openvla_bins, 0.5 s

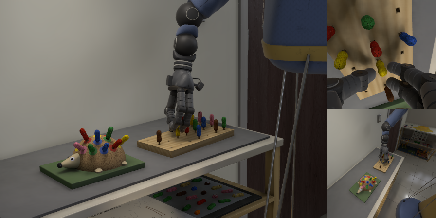R 39 51 1744, -13 99 -11, 43 -4 -90, 18, tips 0 -21 176, 15 19 178, -15 20 178. Base. Camera 1357, -3 -97 -25

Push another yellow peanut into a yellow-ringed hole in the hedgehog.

128 128 128 128 128 128 0 128 134 128 128 121 126 128 128 128 128 128 128
